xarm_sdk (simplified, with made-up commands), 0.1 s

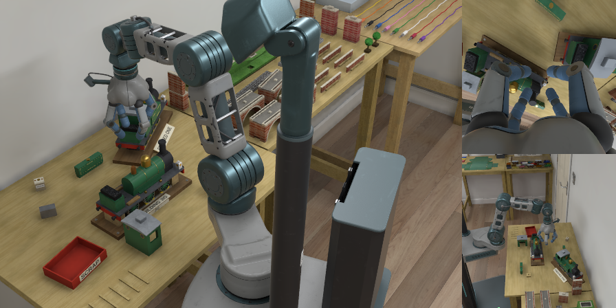R 497 -275 178, 0 0 -100, -49 -87 0, 48, tips 0 -34 158, 34 0 158, 0 34 157, -34 0 158. Base. Camera -258 888 1121, 30 -74 -60, -93 -38 -1
arm.set_servo_cartesian([497.2, -275.3, 178.0, -180.0, -0.3, -29.1])
arm.set_gripper_position(255)
arm.move_thumb(0.0, -33.7, 157.7)
arm.move_index(33.6, 0.0, 157.9)
arm.move_middle(0.0, 33.5, 157.1)
arm.move_ring(-33.6, 0.0, 158.0)
base.move(0.0, 0.0, 0.0)

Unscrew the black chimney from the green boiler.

arm.set_servo_cartesian([458.4, -278.2, 188.9, -180.0, -0.3, -51.6])
arm.set_gripper_position(258)
arm.move_thumb(0.0, -33.4, 157.7)
arm.move_index(33.5, 0.0, 158.0)
arm.move_middle(0.0, 33.5, 156.7)
arm.move_ring(-33.5, 0.0, 158.1)
base.move(-0.1, 0.0, 0.0)
